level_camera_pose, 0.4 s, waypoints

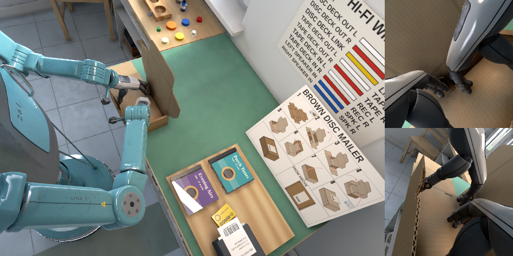R -75 864 463, 1 100 0, 10 -1 100, 81, tips 11 0 125, 21 98 126, 4 94 125. L -122 846 537, 3 100 2, -87 3 -49, 96, tips 14 9 124, 21 -105 124, 4 -102 125. Base. Camera 1660, 13 89 44, 99 -14 0
R481716366501600500510499600081t500500500i500500500m500500500 L470711384503600502413503451096t500500500i500500500m500500500 B500500500

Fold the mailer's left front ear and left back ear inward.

R481719364500600500509500600087t504496500i500499500m500504501 L464711395504600502413504451096t502505499i501500500
